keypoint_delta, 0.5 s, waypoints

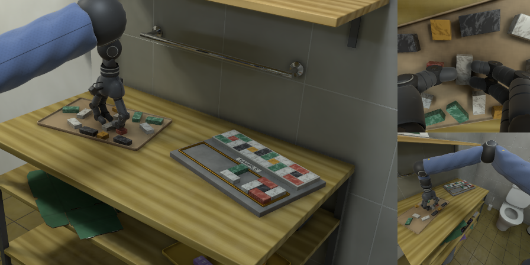R -257 774 1599, -1 100 0, -75 -1 66, 20, tips 0 -22 159, 15 20 160, -15 21 160. Base. Camera 793, 2 44 90, 100 -5 0

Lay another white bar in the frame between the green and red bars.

R500483499490500511513501491t500503498i500497499m500498499 B500500500
